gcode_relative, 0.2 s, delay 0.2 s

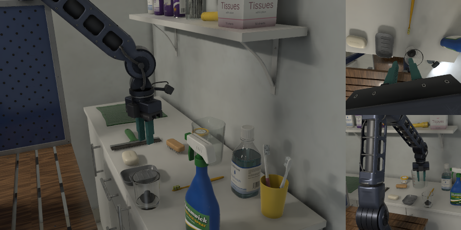R 215 459 189, 1 1 -100, 94 34 1, 28. Camera 1078 203 586, -87 35 -34, 38 92 -3

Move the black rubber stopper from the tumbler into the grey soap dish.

G91 G1 X7.2 Y-3.3 Z-16.3
